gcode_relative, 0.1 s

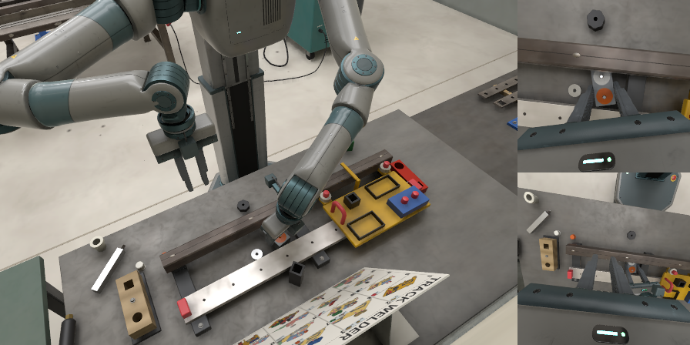R 425 -357 258, 0 0 -100, 5 100 0, 28. L 533 -205 29, -26 -5 -96, -20 98 0, 44. Base. Camera 926 -448 835, -58 30 -76, 51 86 -5

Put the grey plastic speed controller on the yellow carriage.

T2 G91 G1 X0.2 Y1.0 Z0.0 A0.0 B0.0 C3.8 S33.4
